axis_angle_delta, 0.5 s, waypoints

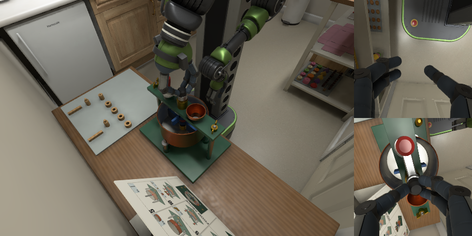R 461 306 1060, -11 4 -99, -98 13 12, 13, tips 0 -13 142, 12 17 146, -12 17 146. L 153 221 726, 0 0 -100, -100 1 0, 36, tips 0 27 146, 12 -26 147, -12 -26 147. Base. Camera 711 582 1429, -39 -46 -80, -73 68 -4

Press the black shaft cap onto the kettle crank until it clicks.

right position: 0.0 0.0 -0.7; rotation: -0.06 -0.98 -0.17 0.1; gripper: 0.0; thumb: 0.0 3.2 -2.0; index: 0.0 -3.1 -1.6; middle: 0.0 -3.2 -1.6
left position: 0.0 0.0 0.0; rotation: 1.00 0.01 0.01 0.1; gripper: 3.6; thumb: 0.0 0.1 0.0; index: 0.0 0.0 0.0; middle: 0.0 0.0 0.0
base: 0.0 0.0 0.0
